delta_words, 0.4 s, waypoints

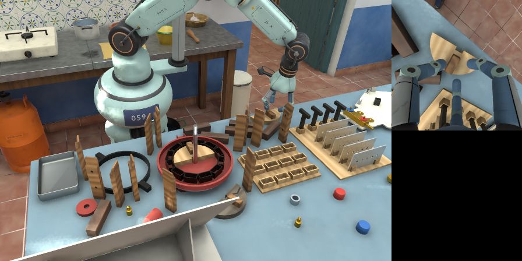R 300 621 1013, -12 98 17, 88 3 48, 42, tips 0 -29 146, 25 14 146, -25 14 146. Base. Camera 687, 0 59 81, 100 -1 0

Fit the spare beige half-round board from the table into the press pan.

R left 2 down 28 near 2 open 1t500500500i500500500m501500500 B500500500
